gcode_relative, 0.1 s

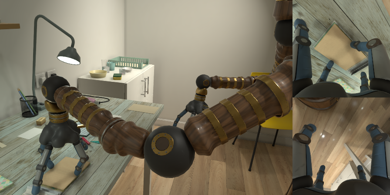R 434 -395 674, 9 17 -98, 97 -22 6, 195, tips 0 -110 179, 109 0 179, 0 109 179, -109 0 179. L 812 255 776, -1 1 -100, -100 3 1, 86, tips 0 52 178, 133 0 169, 0 -53 178, -129 0 170. Camera 356 839 1275, 26 -91 -32, -96 -29 3

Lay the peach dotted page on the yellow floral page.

T2 G91 G1 X-0.3 Y0.2 Z-0.7 A0.0 B0.0 C0.0 S84.8
T2 M100 (thumb) 0.0 2.2 -0.3
T2 M100 (index) 2.0 0.0 -1.5
T2 M100 (middle) 0.0 -3.0 0.5
T2 M100 (ring) -5.5 0.0 -4.0
